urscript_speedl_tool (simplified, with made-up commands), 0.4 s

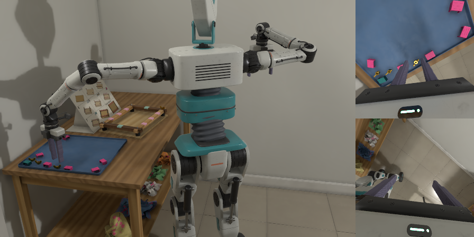R 467 546 2025, 0 100 0, 97 0 25, 128. L -606 807 1522, 0 100 1, 80 0 -60, 43. Base. Camera 1623, -1 38 93, 100 3 0

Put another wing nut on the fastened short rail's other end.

right: speedl(in_tool([0.000, 0.000, 0.000, 0.00, 0.00, 0.00]), a=5)
right: rq_move(0)
left: speedl(in_tool([-0.010, -0.001, 0.007, 0.02, 0.00, -0.02]), a=5)
left: rq_move(169)
set_base([0.000, 0.000, 0.000])
